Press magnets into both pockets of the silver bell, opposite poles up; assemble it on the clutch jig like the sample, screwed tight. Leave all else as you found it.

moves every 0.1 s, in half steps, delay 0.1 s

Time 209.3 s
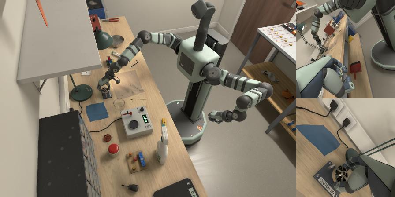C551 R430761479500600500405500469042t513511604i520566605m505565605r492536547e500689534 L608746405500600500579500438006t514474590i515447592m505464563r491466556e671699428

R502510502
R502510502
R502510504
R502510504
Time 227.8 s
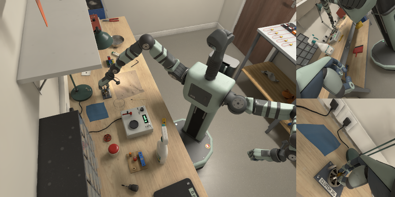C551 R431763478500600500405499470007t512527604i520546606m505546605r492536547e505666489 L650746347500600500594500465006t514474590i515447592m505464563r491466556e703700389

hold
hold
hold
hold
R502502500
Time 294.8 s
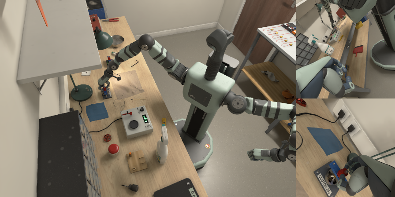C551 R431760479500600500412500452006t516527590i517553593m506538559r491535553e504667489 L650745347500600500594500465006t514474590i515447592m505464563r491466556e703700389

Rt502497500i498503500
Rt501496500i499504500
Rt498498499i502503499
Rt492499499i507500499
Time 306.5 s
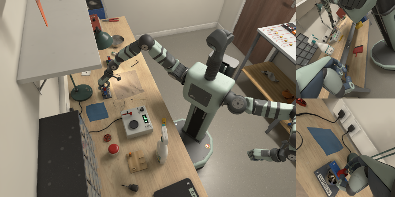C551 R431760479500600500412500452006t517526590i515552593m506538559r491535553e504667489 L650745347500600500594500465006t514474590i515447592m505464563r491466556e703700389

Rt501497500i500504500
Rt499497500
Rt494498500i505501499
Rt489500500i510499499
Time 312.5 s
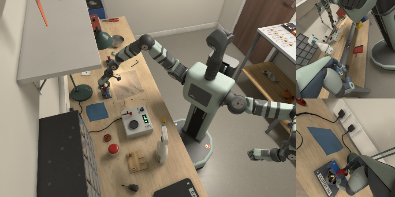C551 R431760479500600500412500452006t518526590i515553592m506538559r491535553e504667489 L650745347500600500594500465006t514474590i515447592m505464563r491466556e703700389

Rt495498500i504502499
Rt490500500i509499499
Rt487502500i512497500
Rt490503500i507496500
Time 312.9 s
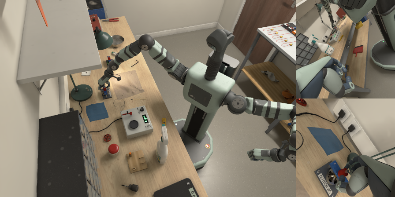C551 R431760479501600500412501452011t513524590i518556592m506538559r491535553e504667489 L650745347500600500594500465006t514474590i515447592m505464563r491466556e703700389

Rt497506499i501494499
Rt504509498i496490497
Rt507511497i494489496
Rt507507498
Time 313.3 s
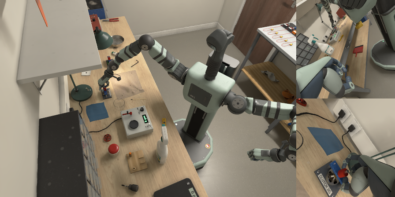C551 R431760479501600500412500452002t506529589i524550592m506538559r491535553e504667489 L650745347500600500594500465006t514474590i515447592m505464563r491466556e703700389

Rt508507498
Rt508507497
Rt508507496i495491495
Rt508507495i494491494
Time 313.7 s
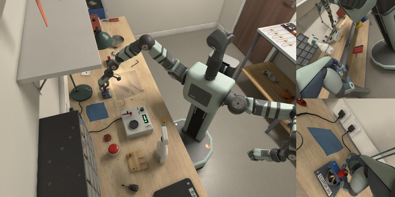C551 R431760479500600500412500452003t508529591i523551593m506538559r491535553e504667489 L650746347500600500594500465006t514474590i515447592m505464563r491466556e703700389

Rt508508495
hold
Rt506510495i498490495
hold
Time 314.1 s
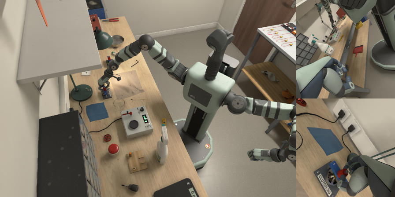C551 R431760479500600500412500452006t514527590i517552593m506538559r491535553e504667489 L650746347500600500594500465006t514474590i515447592m505464563r491466556e703700389

Rt502499499i498500499
Rt502497499i499504499
hold
Rt497498500i502503500
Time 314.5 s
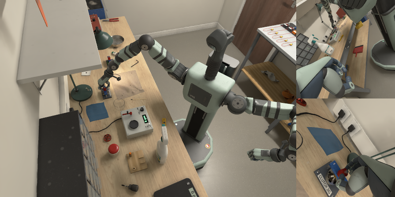C551 R431760479501600500412500452008t517525590i515554592m506538559r491535553e504667489 L650745347500600500594500465006t514474590i515447592m505464563r491466556e703700389

Rt491499500i507500500
Rt487501501i511498500
Rt488502500i509496500
Rt495505500i504494499
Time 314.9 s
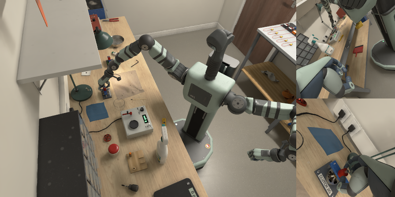C551 R431760479501600500412500452010t510524590i521556592m506538559r491535553e504667489 L650745347500600500594500465006t514474590i515447592m505464563r491466556e703700389

Rt502508499i498491498
Rt507511497i495489496
Rt508508498i494491497
hold
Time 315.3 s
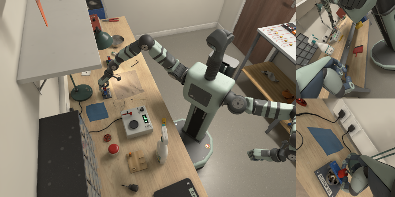C551 R431760479500600500412500452002t506529590i525549592m506538559r491535553e504667489 L650745347500600500594500465006t514474590i515447592m505464563r491466556e703700389

Rt507507497i494492495
Rt507507496
Rt507508495
Rt508508495i496491494
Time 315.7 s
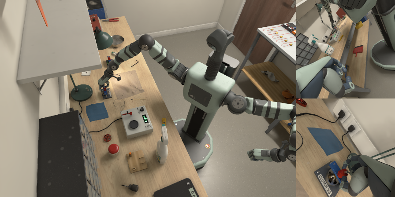C551 R431760479500600500412500452004t509528591i522551593m506538559r491535553e504667489 L650746347500600500594500465006t514474590i515447592m505464563r491466556e703700389

Ri495491494
Rt507509495i496490495
hold
Rt502499500i498499500
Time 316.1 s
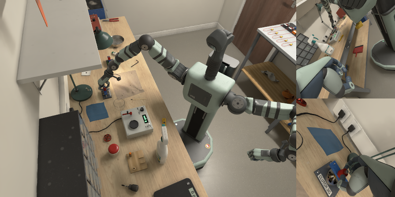C551 R431760479500600500412500452006t514527590i517553593m506538559r491535553e504667489 L650745347500600500594500465006t514474590i515447592m505464563r491466556e703700389

Rt502498500i498502500
Rt502497500i499504500
R502500502t499497499i500503499
Rt494498499i505502499
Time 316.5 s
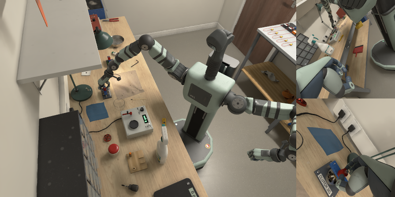C551 R431760479501600500412501452009t518525590i514555593m506538559r491535553e504667489 L650745347500600500594500465006t514474590i515447592m505464563r491466556e703700389

Rt489500500i510499500
Rt488502500i511496500
Rt492504500i507495500
Rt499507499i500493498
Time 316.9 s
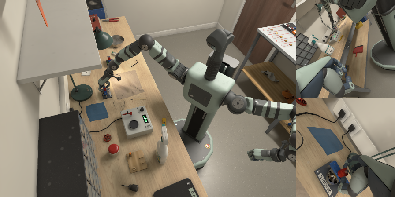C551 R431761479501600500412500452010t508524590i523555592m506538559r491535553e504667489 L650745347500600500594500465006t514474590i515447592m505464563r491466556e703700389

Rt505510498i495490496
Rt507511497i494489495
Rt507507498i495492496
Ri494492496
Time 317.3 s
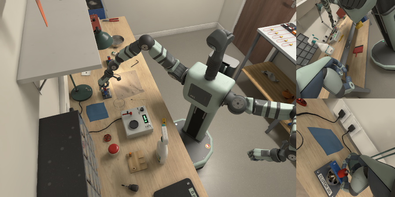C551 R431760479500600500412500452002t507529590i525550592m506538559r491535553e504667489 L650746347500600500594500465006t514474590i515447592m505464563r491466556e703700389

Rt508506497
hold
Rt508507496i495491495
Rt508508495
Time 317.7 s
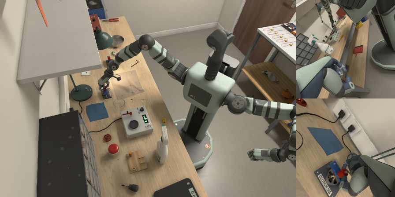C551 R431760479500600500412500452004t510528591i522551593m506538559r491535553e504667489 L650746347500600500594500465006t514474590i515447592m505464563r491466556e703700389

Ri495491495
Rt506510495
hold
Rt501498500i499501500
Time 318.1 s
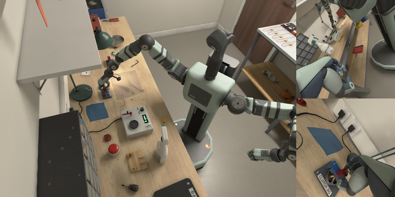C551 R431760479500600500412500452006t516526590i516553593m506538559r491535553e504667489 L650746347500600500594500465006t514474590i515447592m505464563r491466556e703700389

Rt501497500i499504500
Rt500496500
Rt496498500i503502499
Rt491500500i508500499
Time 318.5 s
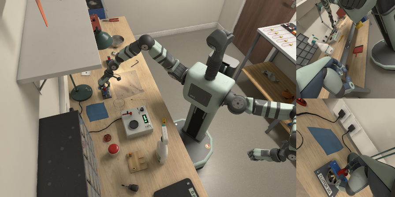C551 R431761479501600500412501452010t518524590i514556593m506538559r491535553e504667489 L650745347500600500594500465006t514474590i515447592m505464563r491466556e703700389

Rt488502500i512497500
Rt490503500i509496500
Rt496505499i503494499
Rt503508498i497491497
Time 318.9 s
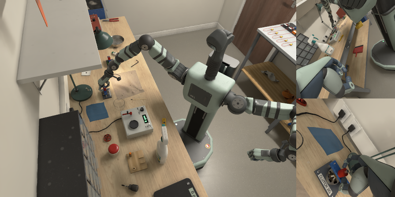C551 R431761479501600500412500452008t506525590i525554592m506538559r491535553e504667489 L650745347500600500594500465006t514474590i515447592m505464563r491466556e703700389

Rt507511497i494489496
Rt507507498
Rt507507498i494492496
hold
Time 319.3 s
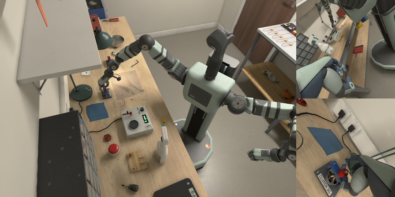C551 R431760479500600500412500452002t507529590i525550592m506538559r491535553e504667489 L650746347500600500594500465006t514474590i515447592m505464563r491466556e703700389

Rt508507496
Ri495491495
Rt508508495
Rt507509495i495491494
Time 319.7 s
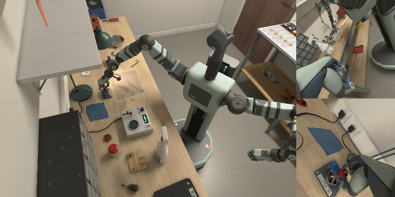C551 R431760479500600500412500452004t510527591i521551593m506538559r491535553e504667489 L650746347500600500594500465006t514474590i515447592m505464563r491466556e703700389

Rt507509495
Rt505510495
Rt502499500i500500499
Rt501498500i500503500
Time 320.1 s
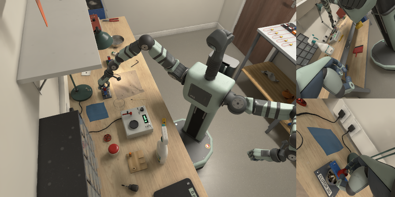C551 R431760479500600500412500452006t517527590i515553592m506538559r491535553e504667489 L650746347500600500594500465006t514474590i515447592m505464563r491466556e703700389

Rt501496500i500504500
Rt498497500i501503500
Rt493499500i506501500
Rt488501500i510498500
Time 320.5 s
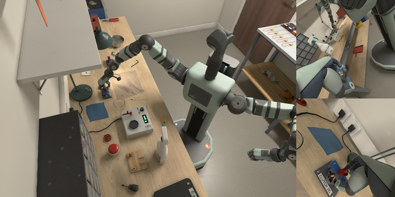C551 R431761479501600500412501452011t518524590i515556592m506538559r491535553e504667489 L650745347500600500594500465006t514474590i515447592m505464563r491466556e703700389

Rt487502500i510496500
Rt493504500i505495499
Rt500507499i499492498
Rt506511497i495489496
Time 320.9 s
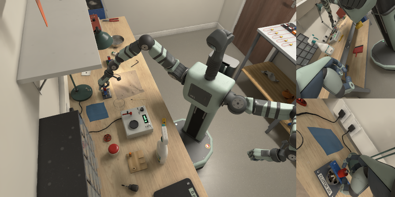C551 R431761479501600500412500452008t505525590i525553592m506538559r491535553e504667489 L650745347500600500594500465006t514474590i515447592m505464563r491466556e703700389

Rt507511497i494489496
Rt507507498i495492496
Rt507507497
Rt508506496i494492495
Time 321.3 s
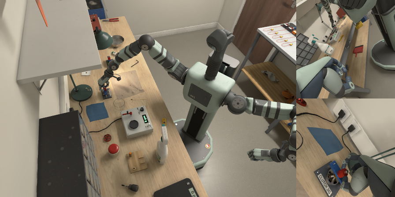C551 R431760479500600500412500452001t507530591i524550592m506538559r491535553e504667489 L650746347500600500594500465006t514474590i515447592m505464563r491466556e703700389

Rt508507496
Rt508507495i494492494
Rt508508495i495491494
Rt507509495
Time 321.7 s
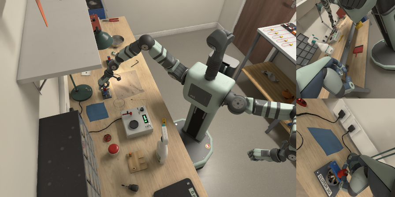C551 R431760479500600500412500452005t511527591i521552593m506538559r491535553e504667489 L650746347500600500594500465006t514474590i515447592m505464563r491466556e703700389

Rt506510495i498490495
Rt504510496
Rt502498500i499501500
Rt502497500i499504500
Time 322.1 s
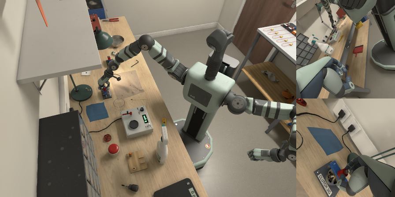C551 R431760479500600500412500452006t516527590i515553592m506538559r491535553e504667489 L650745347500600500594500465006t514474590i515447592m505464563r491466556e703700389

Rt501496500
Rt496498500i504502500
Rt490500500i509499499
Rt487502500i512497499
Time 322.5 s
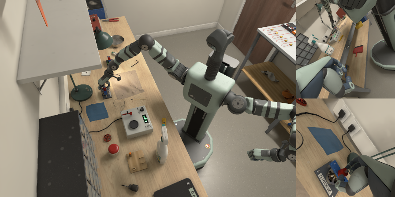C551 R431761479501600500412501452011t517523590i515556593m506538559r491535553e504667489 L650745347500600500594500465006t514474590i515447592m505464563r491466556e703700389

Rt490503500i507496500
Rt497506499i501494499
Rt504509498i496490497
Rt507511497i494489496
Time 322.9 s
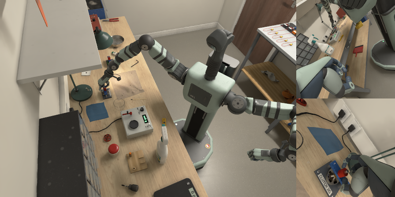C551 R431760479501600500412500452006t504526590i525552592m506538559r491535553e504667489 L650745347500600500594500465006t514474590i515447592m505464563r491466556e703700389

Rt507507498
R502500502t507507498
Rt508506497
Rt509507496i495492495
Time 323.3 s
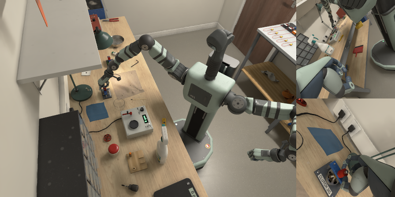C551 R431760479500600500412500452002t507529590i523550593m506538559r491535553e504667489 L650746347500600500594500465006t514474590i515447592m505464563r491466556e703700389

hold
Rt509507495i494491494
Rt509508495
Rt509509495i497490494
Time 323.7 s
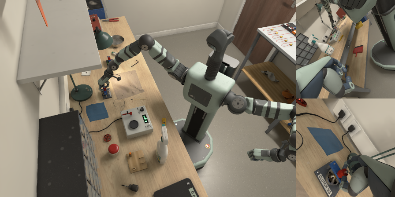C551 R431760479500600500412500452005t510528590i519552593m506538559r491535553e504667489 L650746347500600500594500465006t514474590i515447592m505464563r491466556e703700389

Ri500490495
Rt504508497i501491496
Rt504502499i501497498
Rt504497500i500503500
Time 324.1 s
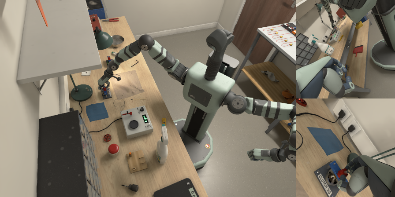C551 R431760479500600500412500452006t514526590i515552593m506538559r491535553e504667489 L650745347500600500594500465006t514474590i515447592m505464563r491466556e703700389

Ri499504500
hold
Rt499498500i500502499
Rt498499500i501501499
Rt499500500i500501500
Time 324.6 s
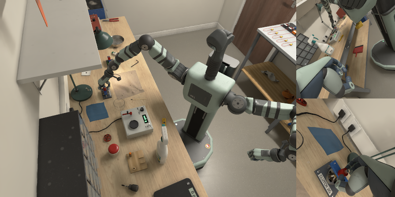C551 R431761479501600500412501452011t518524590i514556593m506538559r491535553e504667489 L650745347500600500594500465006t514474590i515447592m505464563r491466556e703700389

Rt499500500m500500501
Rt498498501i499501500m500499504r500499502
Rr500499503
Rt499502500i501497499
Rt500505500i501495500
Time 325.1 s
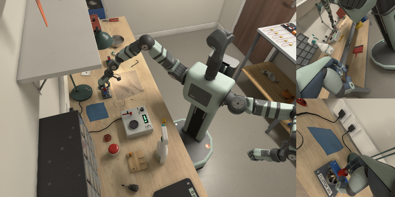C551 R431761479500600500412500452013t515522591i514558592m506537562r491534554e504667489 L650745347500600500594500465006t514474590i515447592m505464563r491466556e703700389

Ri501495500
Ri500495500
Rt500498500i500499500
Rt500506496i501491495m500500498r500500499
Rt501515492i503484490m500500497r500500497
Rt503520488i505480486
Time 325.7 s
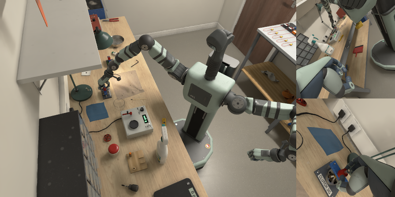C551 R431760479500600500412500452007t515525590i515553592m506537562r491534555e504667489 L650746347500600500594500465006t514474590i515447592m505464563r491466556e703700389

Rt502519489m500500497
Rt502520488i503479486m500500497r500500498
Rr500500498
Rm500500497r500500498
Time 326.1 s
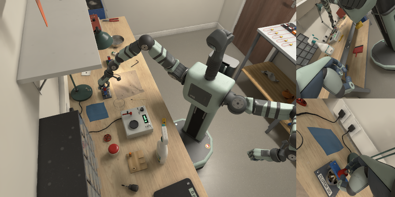C551 R431761479500600500412500452005t515527590i515553592m506537558r491534552e504667489 L650745347500600500594500465006t514474590i515447592m505464563r491466556e703700389

Rr500500498
R502500502500504500500
R502500502500514500500m500500498r500501498
R502500502500522500500
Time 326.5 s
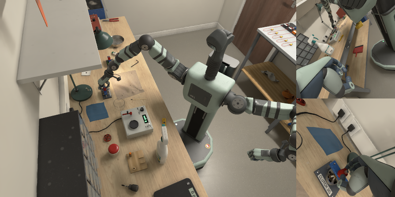C551 R431760479500600500411500455005t515527590i515553592m506537555r491534550e504667489 L650745347500600500594500465006t514474590i515447592m505464563r491466556e703700389

R502500502500526500500
R502500502500528500500i504478485m500501499r500501498
R502500502500528500500
R502500502500526500500
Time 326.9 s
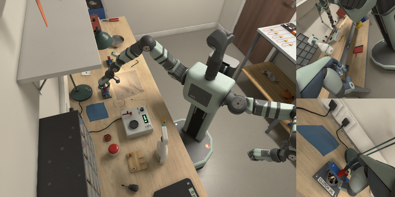C551 R431760479500600500404500473005t512527590i516553592m506537554r491535548e506665485 L650746347500600500594500465006t514474590i515447592m505464563r491466556e703700389

R502500502500520500500
R502500504500512500500
R502500504500510500500
R502500504500510500500
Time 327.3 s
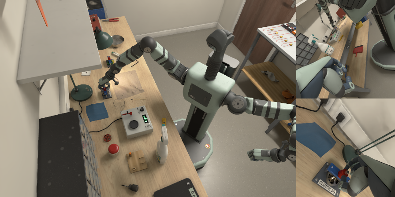C551 R431760479500600500401500485006t511527590i516553592m506538553r491536547e507665481 L650746347500600500594500465006t514474590i515447592m505464563r491466556e703700389

R502500504500510500500
R502500504500510500500t508520487m500500499r500501500
R502500504500510500500
R502500502500510500500
